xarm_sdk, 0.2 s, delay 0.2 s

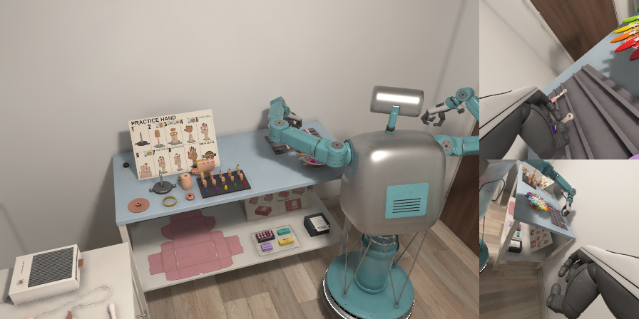R 399 -357 165, 0 0 -100, 55 84 0, 8, tips 18 31 106, 18 64 108, 7 43 74. L 639 304 41, 0 0 -100, -34 94 0, 0, tips 17 -35 106, 19 -54 108, 7 -43 70. Base. Camera -1243 792 1221, 81 -7 -58, -11 -99 -2
right.set_servo_cartesian([398.8, -357.1, 165.3, -180.0, 0.1, 146.9])
right.set_gripper_position(68)
right.move_thumb(17.6, 30.8, 106.5)
right.move_index(17.9, 63.6, 107.6)
right.move_middle(6.6, 43.3, 73.8)
left.set_servo_cartesian([639.0, 303.6, 40.9, -180.0, 0.2, -160.4])
left.set_gripper_position(0)
left.move_thumb(17.4, -34.8, 106.0)
left.move_index(18.8, -53.6, 108.0)
left.move_middle(6.7, -43.3, 70.2)
base.move(0.0, 0.0, 0.0)

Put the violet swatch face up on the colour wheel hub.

right.set_servo_cartesian([398.7, -357.0, 165.6, -180.0, 0.1, 146.9])
right.set_gripper_position(66)
right.move_thumb(17.7, 31.0, 106.5)
right.move_index(17.9, 63.5, 107.6)
right.move_middle(6.6, 43.4, 74.0)
left.set_servo_cartesian([639.1, 249.9, 130.8, -179.7, 0.2, -131.6])
left.move_thumb(17.3, -36.5, 105.2)
left.move_index(18.8, -52.1, 107.0)
left.move_middle(6.6, -43.3, 68.8)
base.move(0.0, -0.1, 0.0)
